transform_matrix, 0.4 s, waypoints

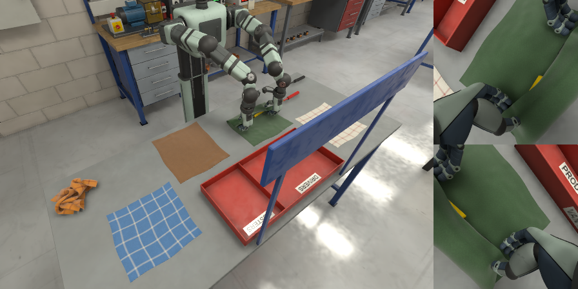R 540 -102 28, -69 1 -72, 72 -2 -69, 25, tips 13 21 104, 18 58 105, 4 58 105, -10 59 102. L 541 86 28, -69 1 -72, -72 2 69, 25, tips 13 -20 104, 18 -58 105, 3 -58 105, -10 -58 102. Base. Camera 1177 -713 770, -57 40 -72, 59 81 -1
right matrix: 0.026 0.719 -0.695 0.540 1.000 -0.022 0.015 -0.102 -0.005 -0.695 -0.719 0.028; gripper: 0.025; thumb: 0.013 0.021 0.104; index: 0.018 0.058 0.105; middle: 0.004 0.058 0.105; ring: -0.010 0.059 0.102
left matrix: -0.024 -0.722 -0.692 0.541 -1.000 0.023 0.011 0.086 0.008 0.692 -0.722 0.028; gripper: 0.025; thumb: 0.013 -0.020 0.104; index: 0.018 -0.058 0.105; middle: 0.003 -0.058 0.105; ring: -0.010 -0.058 0.102
base: 0.000 0.000 0.000

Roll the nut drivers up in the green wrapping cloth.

right matrix: 0.026 0.719 -0.695 0.538 1.000 -0.022 0.015 -0.102 -0.005 -0.695 -0.719 0.028; index: 0.018 0.059 0.105; middle: 0.004 0.059 0.105
left matrix: -0.024 -0.721 -0.692 0.540 -1.000 0.023 0.011 0.086 0.008 0.692 -0.722 0.029; gripper: 0.026; thumb: 0.012 -0.020 0.104; index: 0.017 -0.058 0.105; middle: 0.003 -0.059 0.105
